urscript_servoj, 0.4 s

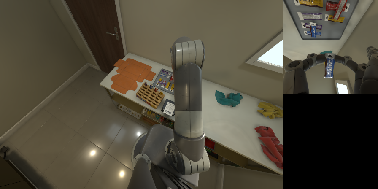R joints -33 47 -21 81 -45 66 15, 722 47 1015, 19 -58 -79, 98 7 19, 23, tips 0 -26 157, 30 113 166, 0 20 160, -30 113 166. Torso joints 806. Base. Camera 0 184 1658, 45 21 -87, 41 -91 0
servoj([-0.5713, 0.8270, -0.3748, 1.4137, -0.7846, 1.1539, 0.2663])
rq_move(216)
set_thumb([0.000, -0.026, 0.157])
set_index([0.030, 0.113, 0.166])
set_middle([0.000, 0.020, 0.160])
set_ring([-0.030, 0.113, 0.166])
set_torso([0.806])
set_base([0.000, 0.000, 0.0000])

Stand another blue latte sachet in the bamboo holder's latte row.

servoj([-0.7837, 0.7831, -0.3810, 1.5380, -1.0970, 1.3321, -0.3252])
rq_move(220)
set_thumb([0.000, -0.025, 0.157])
set_middle([0.000, 0.019, 0.159])
set_base([0.000, 0.000, 0.0004])
